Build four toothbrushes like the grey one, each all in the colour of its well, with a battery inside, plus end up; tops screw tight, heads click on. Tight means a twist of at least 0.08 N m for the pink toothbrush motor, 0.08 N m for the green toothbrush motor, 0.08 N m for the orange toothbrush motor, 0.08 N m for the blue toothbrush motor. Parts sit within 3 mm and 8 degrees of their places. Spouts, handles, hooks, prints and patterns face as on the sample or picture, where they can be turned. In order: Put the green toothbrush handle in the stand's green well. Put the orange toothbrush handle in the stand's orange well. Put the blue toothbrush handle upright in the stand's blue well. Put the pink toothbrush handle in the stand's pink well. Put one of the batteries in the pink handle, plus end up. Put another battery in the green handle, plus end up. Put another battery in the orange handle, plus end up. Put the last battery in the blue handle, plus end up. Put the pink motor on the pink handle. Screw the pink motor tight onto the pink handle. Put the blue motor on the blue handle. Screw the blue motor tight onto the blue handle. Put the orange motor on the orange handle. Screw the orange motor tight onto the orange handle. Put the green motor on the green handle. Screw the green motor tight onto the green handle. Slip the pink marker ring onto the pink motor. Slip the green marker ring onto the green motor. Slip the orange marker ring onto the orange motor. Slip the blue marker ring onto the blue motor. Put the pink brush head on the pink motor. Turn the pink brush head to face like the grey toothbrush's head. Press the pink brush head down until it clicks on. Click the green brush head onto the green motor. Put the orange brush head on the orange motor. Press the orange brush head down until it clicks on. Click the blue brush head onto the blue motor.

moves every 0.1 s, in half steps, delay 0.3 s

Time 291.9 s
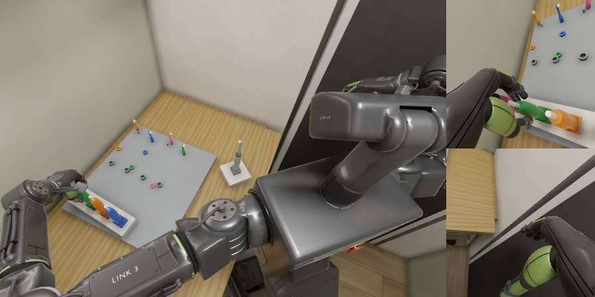C554 R612622383500600500442500582096t515488623i521606624m504606625r487607622l472604602e686603327 L391670327500600499534499406029t515475624i524431625m506431625r490459566l479461560e437602243

L498498502500434500500e493520505
L497498504500424500500
L497498504500416502500
L498498502500408502500
L498498502500402500500
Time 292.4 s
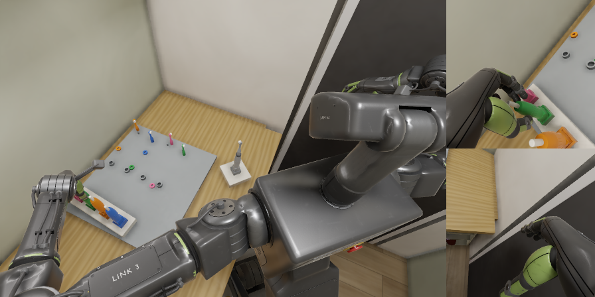C554 R612622383500600500442500582096t515488623i521606624m504606625r487607622l472604602e686603327 L391670327501600500581499441029t515475624i524431625m506431625r490459566l479461560e436602245

L498500502500398500500
L498500500500400500500
L500500500498412500500
L502500500498430500500
L502500500498460500500
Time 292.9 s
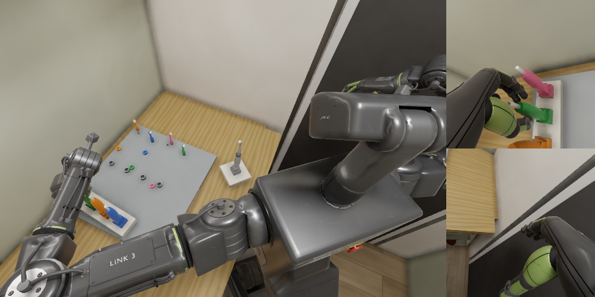C554 R612622383500600500442500582096t515488623i521606624m504606625r487607622l472604602e686603327 L390670328500600501597500525029t515475624i524431625m506431625r490459566l479461560e428613261

L502500498498486500500
hold
hold
L500498500t500496500i500505500m500505500
L500496502
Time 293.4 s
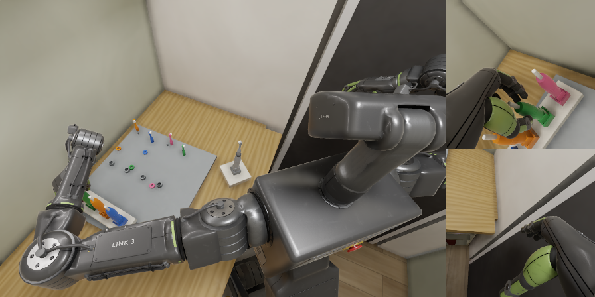C554 R612622384500600500442500582096t515488623i521606624m504606625r487607622l472604602e686603327 L390670328500600500578500563029t515475624i524431625m506431625r490459566l479461560e426618269

L500498502t500496500i500505500m500505500
L500502500t500496500i500505500m500505500
Lt500496500i500505500m500505500
Lt500501500i500506500m500501500
Li500506500
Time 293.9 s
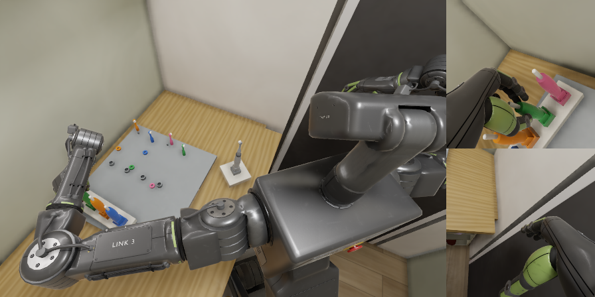C554 R612622383500600500442500582096t515488623i521606624m504606625r487607622l472604602e686603327 L390670328500600500578500562020t515471624i524437625m506436625r490459566l479461560e426618269

Lt500495499i499502499m500503499
Lt501484496i499504498m500507497r500500498l500500498
Lt501482495m500507497r500500497l500500497
Lt502482495i499507498m499508497l501500497
L502500500500502500500i498508497m499510496r500500497l501500497
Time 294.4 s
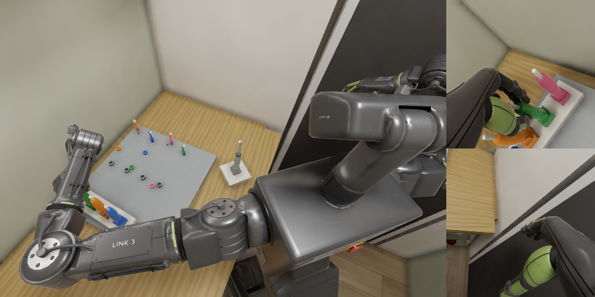C554 R612622383500600500442500582096t515488623i521606624m504606625r487607622l472604602e686603327 L390671327500600500578500562016t515471625i524442626m506438625r490459566l479461560e426618269

L502500500500512500500r500500497
L502500500500524500500l500500498
L500498500500538500500t501481494i498509497m500511496r500500497l500500498
L500498500500548500500t500482494i499508497m500509496l500500498
L502500500500550500500t500479493i498510497m500510496r500499497l500499498
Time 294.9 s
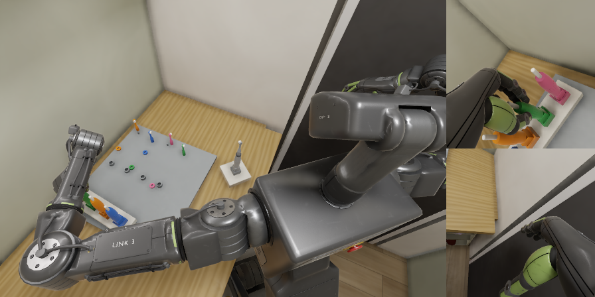C554 R612622383500600500442500582096t515488623i521606624m504606625r487607622l472604602e686603327 L390671328500600500582500558014t516469624i524442625m506439625r490460562l479461555e426617267

L502500500500550500500t498478492i498510496m500510495r500499497
L502500502500552498500t496477491i498512495m500511495l500499499e515476456
L502500502500550498500t494477491r500499498l500499499
L502500502502538500500t492478491l500499499
L502500500502524500500r500499499l500499499
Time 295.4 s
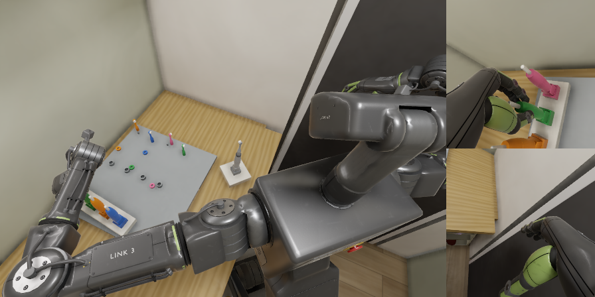C554 R612622383500600500442500582096t515488623i521606624m504606625r487607622l472604602e686603327 L390671327500600499598501517013t521468624i523441626m506440625r490459558l479460553e429610256

L502498500500518500500t490479492i498510497r500499499l500499499
L502498500500518500500
L502500500500518500500
L502500500500516498500
L502500498500516498500t489480492i498507497m499512495
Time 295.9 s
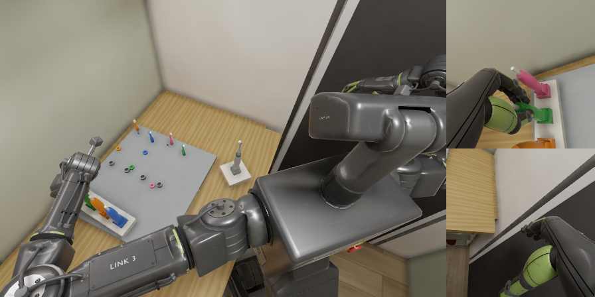C554 R612622383500600500442500582096t515488623i521606624m504606625r487607622l472604602e686604327 L390671328499600500599500489010t521466624i524444625m506440625r490458556l478459551e432606251

L500500498500518500500e506500489
L500500500500518500500t489481492i499504498m500513494
L500500500500518500500
L500500498500518500500
L500500498500520500500t490483493i499504499
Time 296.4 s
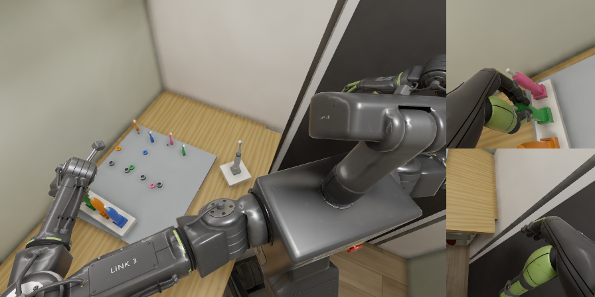C554 R612622383500600500442500582096t515488623i521606624m504606625r487607622l472604602e686603327 L391671328500600500596500474007t520465624i523446624m505439625r490458556l478458551e433605248

L500500498500532500500t492483493i499504498m499516493
L498500498500544498500
L499500496498550498500t495485494i499502499
L497500495498550500500
L497500495500552500500t496485494i500502500
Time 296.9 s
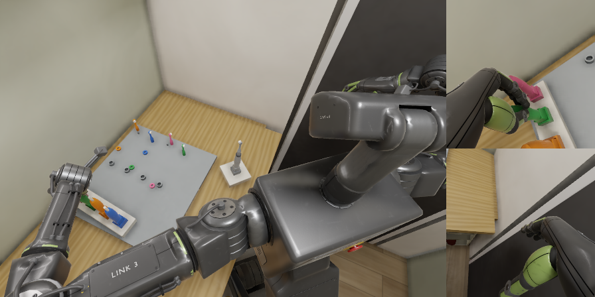C554 R613622384500600500442500582096t515488623i521606624m504606625r487607622l472604602e686603327 L391671328500600500588500452002t514462623i522452622m508439625r490457556l478458551e435603245

L497502495500552500500t503481492m497511495r500499500
L495502495500552500500t504482493
L494502497500550500500m498509496
L498500500500550500500
L498500498500552500500
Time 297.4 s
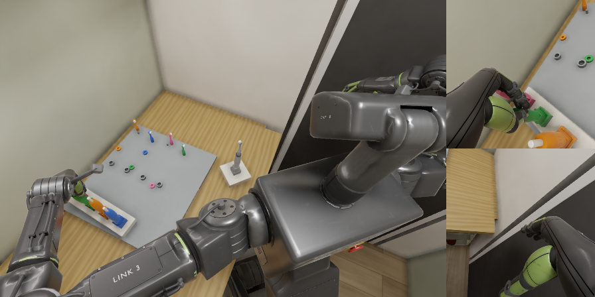C554 R613622383500600500442500582096t515488623i521606624m504606625r487607622l472604602e686603327 L391670328500600500556500417000t514457621i523450623m506446623r490457555l478458551e437601243

L498500498500552500500t500505504i501500502m501494503r500503511l501503509
L498500500500552500500t500505504
L498500500500552500500t499503503i500502501
L498500500500552500500t499501500i499502499m500501500r500500502
L498502500500544500500t500491496i498507497m499507497r500500498l500499499
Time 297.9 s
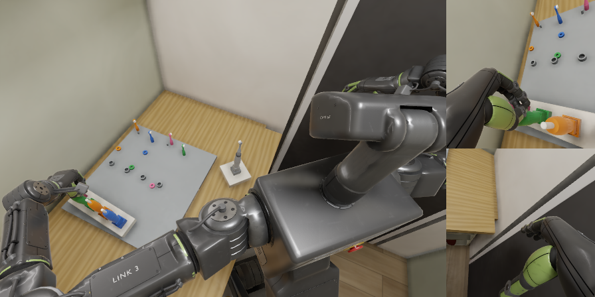C554 R613622383500600500442500582096t515488623i521606624m504606625r487607622l472604602e686603327 L391671327500600500512500401000t516455622i524447625m506445624r490459561l479461555e435607245

Lt501483492i497511495m499511495r500500497l501500497
L496500499t501481491i496513494m499510495r500500497l501500497
Li496513495m500508497r500500497l501499497
Lt501489495i497510496m500505498r500500497l501499497
L500500500t500498499i499505498m500500501r500500497
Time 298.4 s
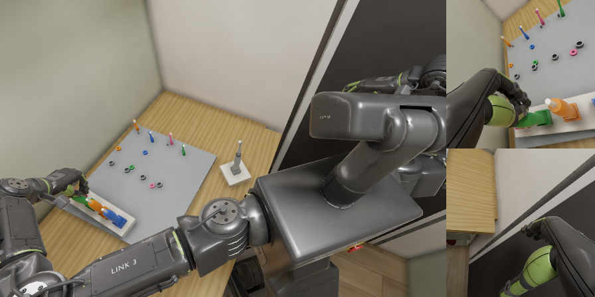C554 R612622383500600500442500582096t515488623i521606624m504606625r487607622l472604602e686603327 L391671327500600500479500402000t516453622i525448625m506448623r490460564l479461557e432610250

Lt499504501i500502500m500497502r500500497l500500498
Lm500497501l500500498
Lr499499499l499499499
Ll500499500
L498498500t499501500i499503499m500501500r500499501l500500501
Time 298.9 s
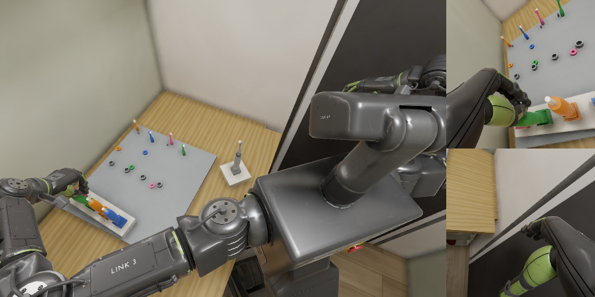C554 R612622383500600500442500582096t515488623i521606624m504606625r487607622l472604602e686603327 L391671327500600500479500402000t516453622i525447626m506446625r491460559l479460554e432610250

L498490500t500492496i498507497m500505498
L498478500t501484492i496511495m500509496r500499500
L498446498m500508496r500499498l500499498
L498412498t500494497i498506497m500503498
L498424498t501493497i498507497m500504498r500499497
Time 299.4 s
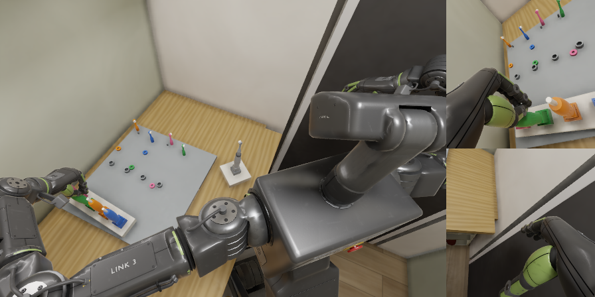C554 R612622383500600500442500582096t515488623i521606624m504606625r487607622l472604602e686603327 L391669327500600500479500402000t515452621i525449626m506447624r490459560l479460554e432610250

L500464500t502488494i497509496m499506496l500499498
Lt502485493i497510496m499507496r499499498l500499499
Lt502485493
Lt503485493i496511495
Lt503486494m501507497
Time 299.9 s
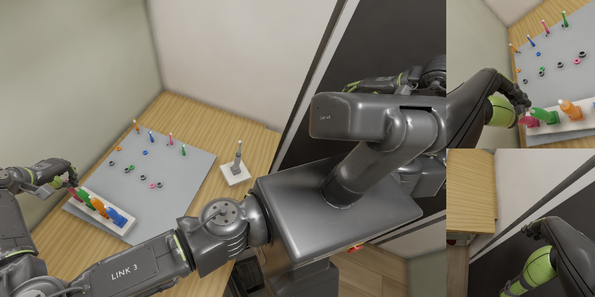C554 R612622383500600500442500582096t515488623i521606624m504606625r487607622l472604602e686603327 L391656327500600500479500402000t515451621i524450625m505448623r490457556l478458551e432609249

hold
Lt502491495i498506497m500504497r500500501l501501501
Lt500507500i501494500m499494500r500502504l500500503
Lt499523503i502483502m500484502r500503508l501502507
Lt499528503i502481501m500482502r500502505l501502507
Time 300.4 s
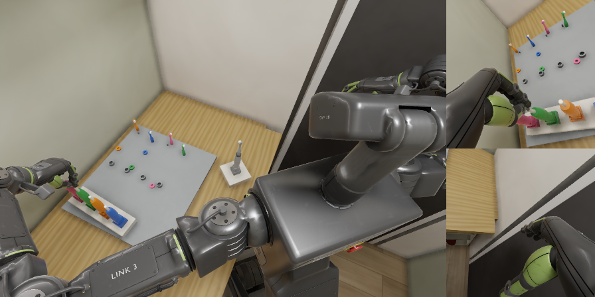C554 R612622383500600500442500582096t515488623i521606624m504606625r487607622l472604602e686603327 L390656327500600500479500402000t515450621i524449625m506447624r490457556l478458551e432609249

Lt499522503i500484501
Lr500500502l500501503
Lm500499500
Lt501501500i499500499r500500502
Lt501499501i499501499m501501500r500500502
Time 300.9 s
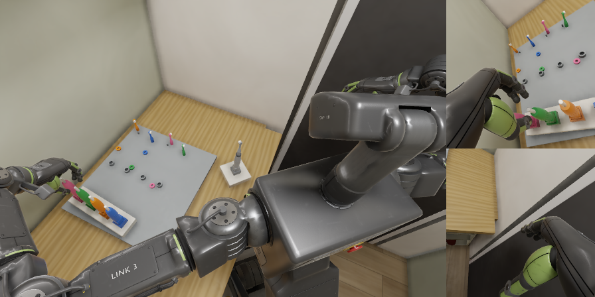C554 R612622383500600500442500582096t515488623i521606624m504606625r487607622l472604602e686603327 L390656327500600500479500402034t514477624i525429626m505429625r490460563l479461559e432609249

hold
L502512500
L502536502
L500556502
L500564502
L500550500
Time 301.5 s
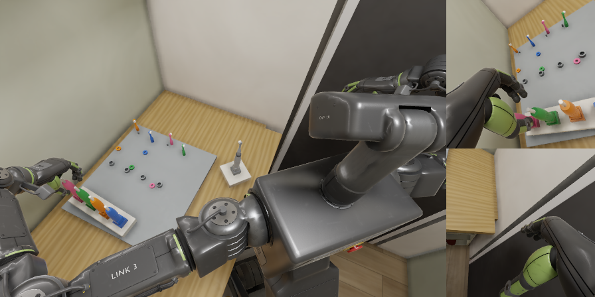C554 R612622383500600500442500582096t515488623i521606624m504606625r487607622l472604602e686603327 L391658327500600500479500402033t515477625i524429625m506429625r490460566l478461560e432609249

L502530500
L502510502
hold
hold
L502498500
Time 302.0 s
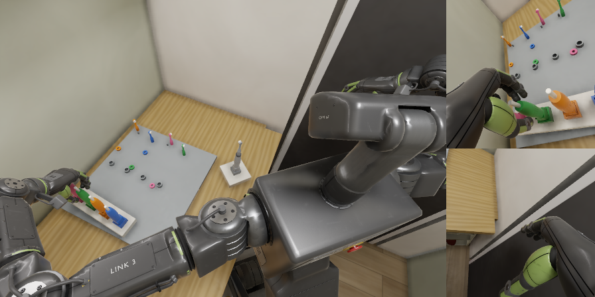C554 R612622383500600500442500582096t515488623i521606624m504606625r487607622l472604602e686603327 L390671327500600500479500402033t515477625i524429625m506429625r490460566l478461560e432610250

Lt500498500i500501500m500501500
Lt501495499i499502500m500502500
L502496502t501490498i499504499m500504499r500500498l501500498
Lt500500499i500501500m500501500r500500501l501500500
Lt500503500r500500501
L500498500500484500500l500500501
L500498502500458500500
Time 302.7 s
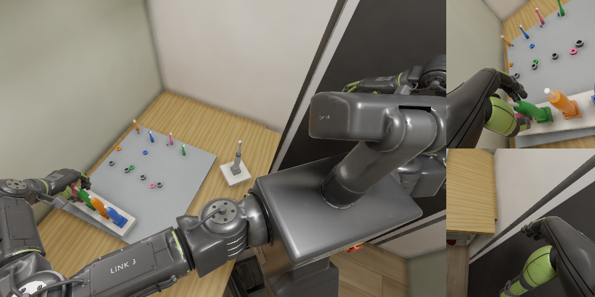C554 R612622383500600500442500582096t515488623i521606624m504606625r487607622l472604602e686603327 L391671327500600500479500402024t515470624i523432625m506432625r490460565l479461559e432610250

L502498500500440500500
L502498500500434502500
L502496502500434502500
L501496504500436500500
L501498504500438500500
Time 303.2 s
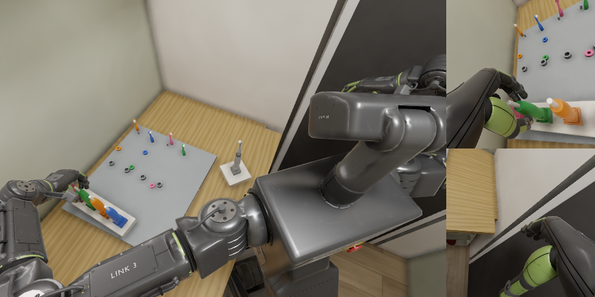C554 R612622383500600500442500582096t515488623i521606624m504606625r487607622l472604602e686603327 L390671327500600500511500401029t515475624i524431625m506431625r490460566l479461560e435605244

L500500502500438500500
L502500502500438500500e497502504
L500498502500432500500
L497496504502424502500
L496498501500416502500
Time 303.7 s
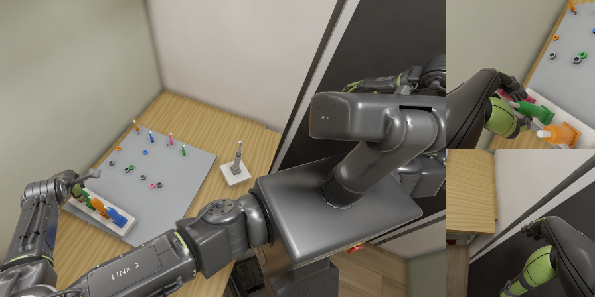C554 R612622383500600500442500582096t515488623i521606624m504606625r487607622l472604602e686603327 L391671327500600499564499423029t515475624i524431625m506431625r490460566l479461560e437599244

L496498501500406502500
L498498502500398500500
L498500502500394500500
L498500502500398500500
L500500500498414500500
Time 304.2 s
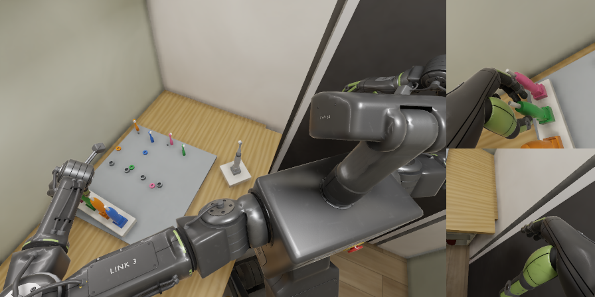C554 R612622383500600500442500582096t515488623i521606624m504606625r487607622l472604602e686603327 L390670327500600500599500489029t515475624i524431625m506431625r490460566l479461560e431607253

L502500500498436500500
L502500500498466500500
hold
L502498498
hold
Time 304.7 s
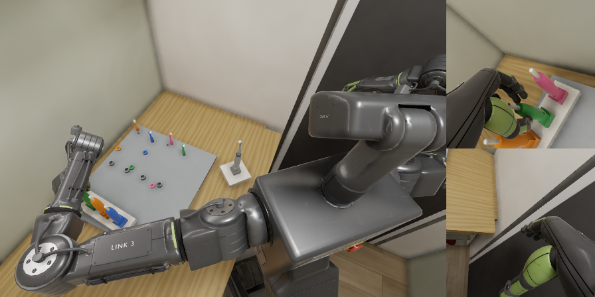C554 R612622384500600500442500582096t515488623i521606624m504606625r487607622l472604602e686603327 L390671328500600500580500561029t515475624i524431625m506431625r490460566l479461560e426618269

Lt500496500i500505500m500505500
L502500500
L504500501502500500500t500496500i500505500m500505500
Lt500497500i500505500m500505500
Lt500497500i500505500m500505500
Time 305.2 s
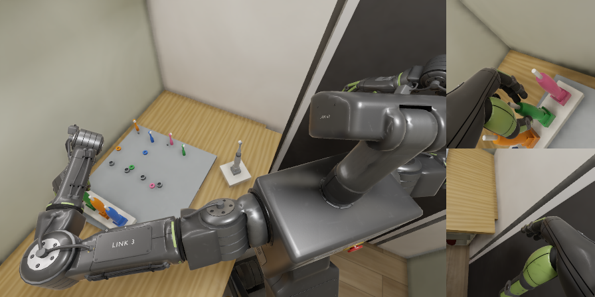C554 R612622383500600500442500582096t515488623i521606624m504606625r487607622l472604602e686603327 L390671327500600499579501562025t515473624i524433625m506434625r490460566l479461560e426618269

Lt500499500i500505500m500501500
Lt500501500i500506500
Lt500497499i500501499m500503499
Lt501487497i499505498m500507498r500500498l500500498
Lt501481495i498506497m499509496r500500497l501500497
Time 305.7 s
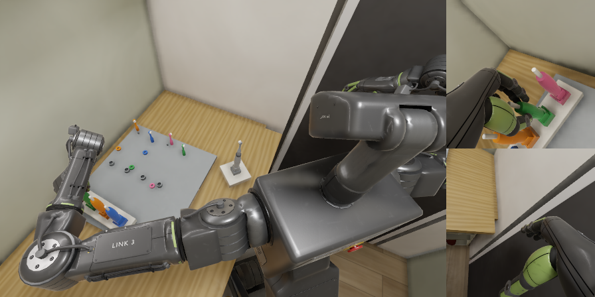C554 R612622383500600500442500582096t515488623i521606624m504606625r487607622l472604602e686603327 L390671327500600500579500562018t515471624i524440626m506438626r490460566l479461560e426618268

Lt501484496m499508497
Lt501483495i498508497m499509496r500500497l501499497
L500498500500504500500r500500497
L500498500500516500500l500500498
L502498500500528500500t501482494m500509496r500500497l500500498
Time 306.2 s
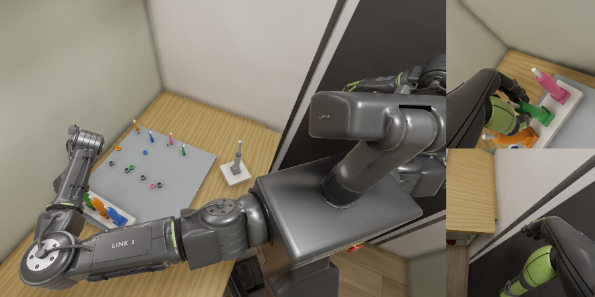C554 R612622383500600500442500582096t515488623i521606624m504606625r487607622l472604602e686603327 L390671327500600500579500562015t515469624i524441625m506439625r490460563l479461557e426618268

L502498500500540500500m500510496l500500498
L502498500500548500500i499509497r500499497l500499498
L502498500500552500500t500480493i498510496m500510495l500499498
L502498502500548500500t498478492i498512496m500511495r500499498l500499498e512478461
L502498502500534500500t495478492r500499498
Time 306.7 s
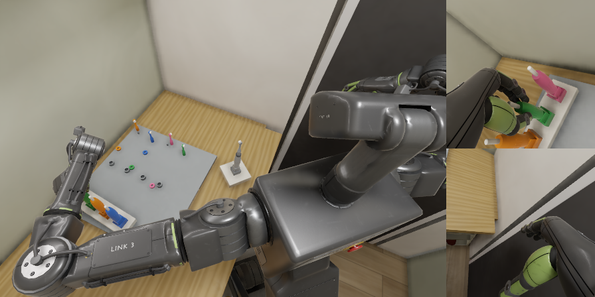C554 R612622383500600500442500582096t515488623i521606624m504606625r487607622l472604602e686603327 L390671327500600500591500542014t518469624i523440625m506440625r490460559l479460554e427613262

L502498502500522500500t493478492l500499499
L502498502500518498500t492479492i498513495r500499499l500499499
L502498502500518498500
L504498503502518500500t490479492r500498499
L504498503502518500500
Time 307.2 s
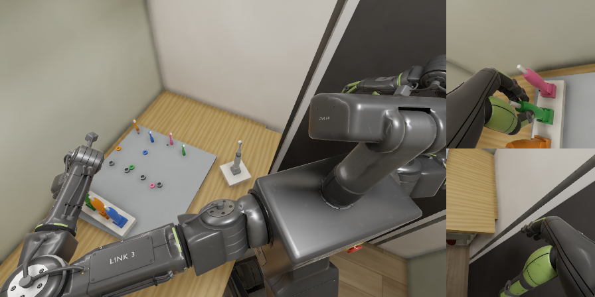C554 R612622383500600500442500582096t515488623i521606624m504606625r487607622l472604602e686604327 L390671327500600499600500510013t522468624i524440626m506441625r490459556l478459551e430609255

L504498503500518500500
L502498500500498500500t489479492i498511496
hold
Lt488479492
hold
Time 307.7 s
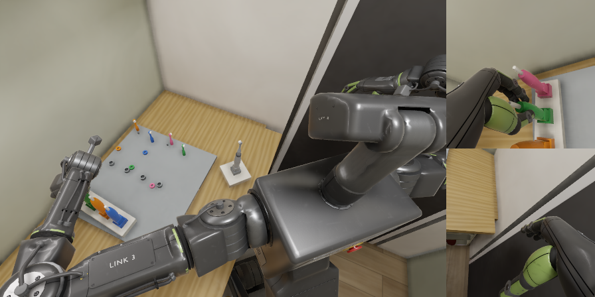C554 R612622383500600500442500582096t515488623i521606624m504606625r487607622l472604602e686604327 L390671327500600500600500496012t521468624i524441625m505441625r490457556l478458551e431607253

hold
Lt490482493i499508497m500510495
L502496500t495493498i500503499m500504498
Lt500501500i500499500m500499500
Lt500503500i500497500m500497500
Lt500505500i499495500m500495500
L500492502t497507500i500492500m500492500r500502504l500501503
L500468502t496505500m501494500
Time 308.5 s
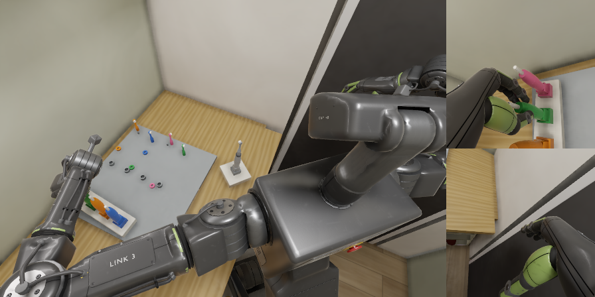C554 R612622383500600500442500582096t515488623i521606624m504606625r487607622l472604602e686604327 L390670327500600500600500500015t520469624i524440625m505439625r490457556l478458551e431607253

L500444500t496502500r500502507l501502506
L500434500l500501503
L502440500l500500503
L502464500r500500502l500500502
Lt499500500r500500502
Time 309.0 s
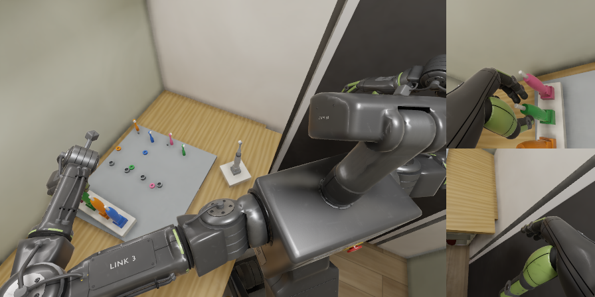C554 R612622383500600500442500582096t515488623i521606624m504606625r487607622l472604602e686604327 L390662327500600500600500500029t516476624i524432625m506431625r490459561l478460555e431606252

L500498502
Lr500500502l501500501
hold
hold
Lt500501501i500498501m500501500
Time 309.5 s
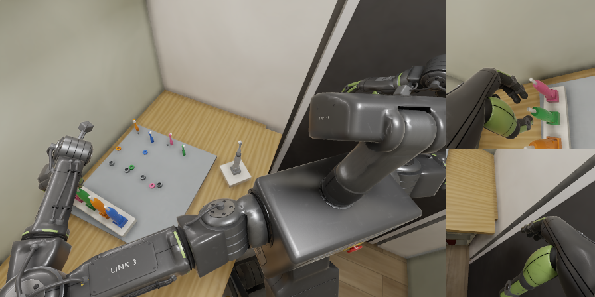C554 R612622383500600500442500582096t515488623i521606624m504606625r487607622l472604602e686604327 L390656327500600500600500500029t515475624i524432625m506431625r490459565l478460558e431606252

Lt500508502i499489503m499509494
Lt500521502i496476502m499522477l500501501
Lt500531499i493469498m500523462
Lt500529497i493474496m501513461
Li494486496m501504473
Li497495498
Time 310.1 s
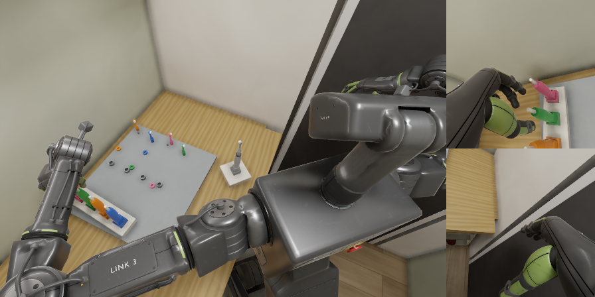C554 R612622383500600500442500582096t515488623i521606624m504606625r487607622l472604602e686604327 L390656327500600500600500500049t515494627i521409627m505452603r490459566l479461559e431606252

Lm500501494
Li500499500
L502498502500502500500t500492502i500507502m500500499
L515496508500510500500t500484501i500518498
L534498518500520500500t500485500i500516499
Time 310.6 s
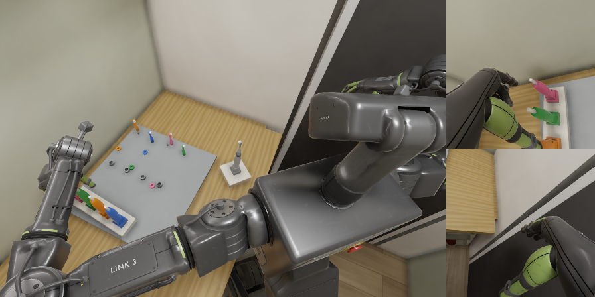C554 R612622383500600500442500582096t515488623i521606624m504606625r487607622l472604602e686604327 L390656327500600500600500500072t515512623i515394624m506456574r490459566l479461560e431606252

L554518529500534500500t500489496i500512492
L571542536500544500500t500491491i501512484
L579558541500552500500t501489484i501511486
L582566543500556500500t501491486i501510491
L584570544500558498500t501489491i500502498
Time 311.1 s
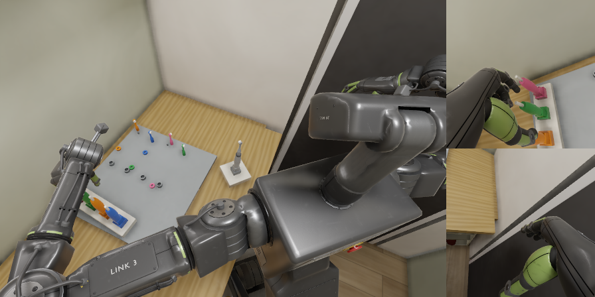C554 R612622383500600500442500582096t515488623i521606624m504606625r487607622l472604602e686604327 L401660333499600500597501476041t515493621i515418617m506456574r490459566l479461560e432605250

L584570544500558498500t500496496i501504499
L582572543500558498500t500497499
L579574541500556498500t500500499
L569578535500554500500t500495499i501506498m500500498r500500498l500500498
L556580529500552500500t500500499i500501500m500500499r500501500l501500500
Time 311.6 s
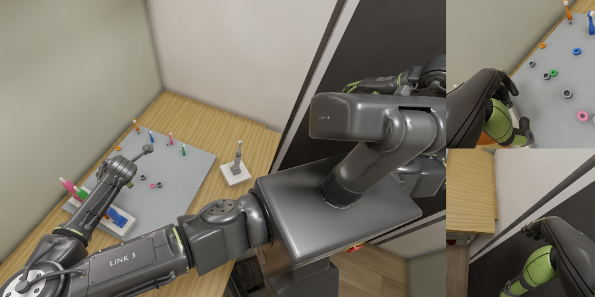C554 R612622383500600500442500582096t515488623i521606624m504606625r487607622l472604602e686604327 L424679344500600500571500430024t516481606i517427607m506456574r490459566l479461560e430608255

L536570518500540498500t500495499i500505499m500500498r500500498l500500499
L519554509502528498500t500500501i499497501m500500501r500500501l500500501
L508530503502514500500
hold
L498500500500500500500
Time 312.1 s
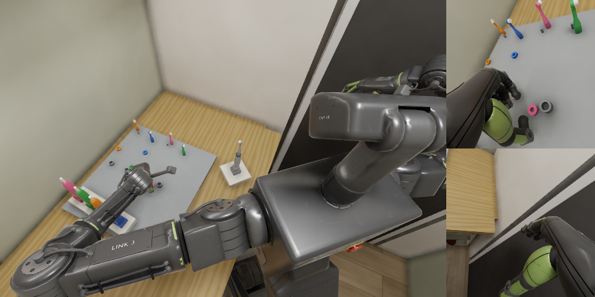C554 R612622383500600500442500582096t515488623i521606624m504606625r487607622l472604602e686604327 L437699351500600500537500407018t516477606i517432607m506456573r490460565l479461559e427616262

L498498500
hold
hold
hold
hold
hold
